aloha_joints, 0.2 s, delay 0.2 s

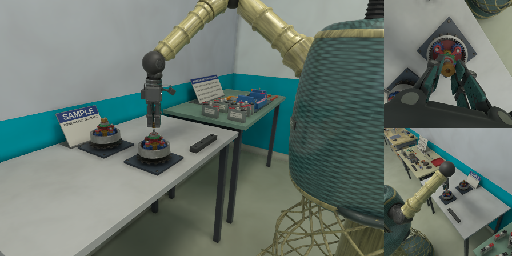R joints 135 28 32 112 -57 -51 -139, 692 -159 178, 1 1 -100, -18 98 1, 26. Torso joints 634. Base. Camera 385 744 483, 15 -93 -33, -98 -17 3
[2.358, 0.481, 0.563, 1.948, -0.992, -0.886, -2.422, 0.23, 0.634, 0.000, 0.000, 0.000]

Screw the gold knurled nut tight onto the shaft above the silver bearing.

[2.354, 0.479, 0.560, 1.947, -0.994, -0.882, -2.421, 0.00, 0.634, 0.000, 0.000, 0.000]
